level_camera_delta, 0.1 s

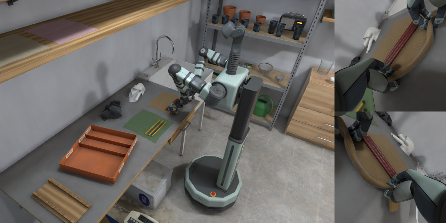R 178 1177 1611, -3 100 -1, -90 -2 43, 5, tips 13 33 103, 17 49 104, 3 52 104, -11 49 102. L 91 1176 1473, 1 100 1, 77 0 -64, 18, tips 13 -24 104, 18 -54 105, 3 -55 105, -11 -55 102. Base. Camera 2039, 2 62 78, 100 -3 0

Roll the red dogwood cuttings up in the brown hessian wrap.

R500502500500500499506t500494501i501503501m500500500r500504500 L500503500500500499489t501489497i500505498m500503499r500506500 B500500500
